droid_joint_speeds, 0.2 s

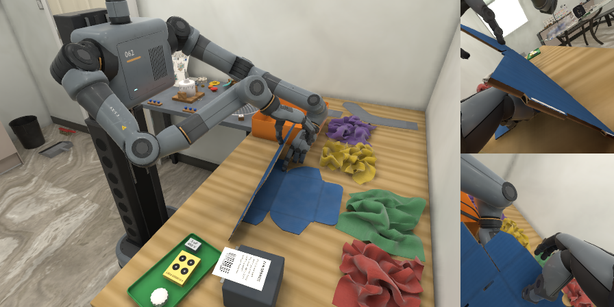R joints 42 13 -45 94 13 -72 37, 619 79 171, 15 7 -99, 90 41 17, 68, tips 17 4 123, 27 88 125, 6 89 124, -16 89 121. L joints 46 35 -39 53 103 -78 -81, 593 180 -2, -13 -18 -98, -1 98 -18, 0, tips 35 -77 95, 29 -110 121, 6 -40 65, -13 -38 59. Torso joints 682. Base. Camera 828 -689 639, -42 72 -55, 88 48 -4

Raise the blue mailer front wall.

[0.21, -0.08, 0.04, -0.36, 0.21, 0.00, -0.12, 0.32, 0.000, 0.000, 0.000, 0.000, 0.000, 0.000, 0.000, 0.000, 0.000, 0.000, 0.000, 0.000, 0.00, 0.00, 0.00, 0.01, 0.00, 0.00, 0.00, 1.00, 0.000, 0.000, 0.000, 0.000, -0.004, -0.005, 0.000, 0.000, 0.000, 0.000, 0.000, 0.000, 0.000, 0.000, 0.000, 0.00]
